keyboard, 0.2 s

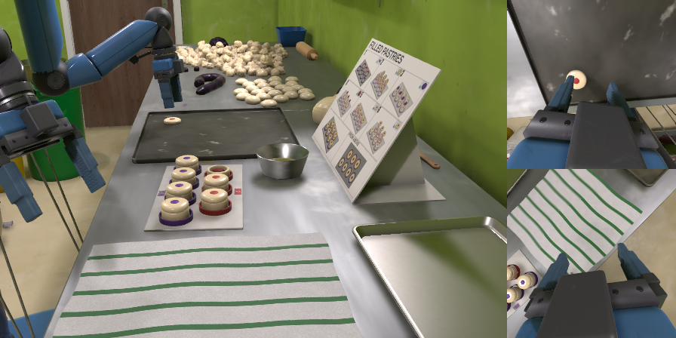R -253 285 635, 48 82 -30, -52 0 -85, 94. L -236 375 1489, 12 99 -3, -18 -1 -98, 64. Base. Camera 456, -1 37 93, 100 1 0

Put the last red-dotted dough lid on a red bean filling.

L> a7 f6 w21 i1 j1
